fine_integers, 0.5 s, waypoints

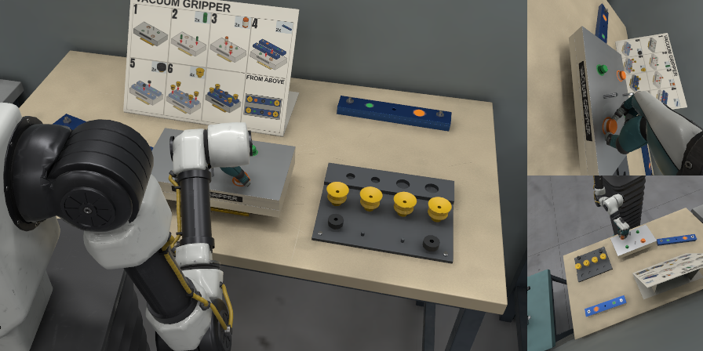R 432 -288 105, 23 -35 -91, 84 54 0, 13, tips 15 26 124, 15 64 125, 6 45 62, -10 43 56, -22 42 51. Base. Camera -467 -394 938, 73 5 -68, 6 -100 -1
43179,-28752,10479,13175,24151,-2835,1345,1474,2603,12414,1502,6419,12541,632,4475,6234,-1007,4299,5590,-2194,4176,5067,0,0,0

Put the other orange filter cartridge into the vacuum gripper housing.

43178,-28759,10439,13176,24158,-2836,2744,1459,1769,12426,1497,7644,12536,631,4324,7006,-1005,4033,6062,-2098,3914,5478,-7,-7,0
